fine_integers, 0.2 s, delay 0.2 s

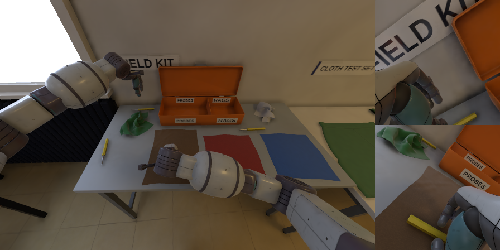R 541 85 824, 0 0 -100, 100 1 0, 13, tips 24 34 133, 26 81 135, 9 54 91. L 937 301 1002, 10 1 -100, -99 -9 -10, 32, tips 22 -32 153, 29 -84 155, 6 -84 154. Base. Head 0 45. Camera 196 0 1447, 71 0 -71, 0 -100 0
54119,8526,82417,22045,22360,-22,1280,2409,3435,13261,2610,8111,13490,856,5399,9128,93733,30074,100235,-22632,20752,-1020,3208,2155,-3186,15334,2949,-8422,15499,595,-8447,15425,0,0,0,12,7864

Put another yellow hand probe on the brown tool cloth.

54112,8516,84317,22045,22360,-22,1338,2417,3455,13267,2611,8127,13486,856,5421,9270,93734,30072,100244,-22631,20752,-1021,3197,2169,-3228,15315,2947,-8446,15504,591,-8394,15459,-3,21,-1,15,7858
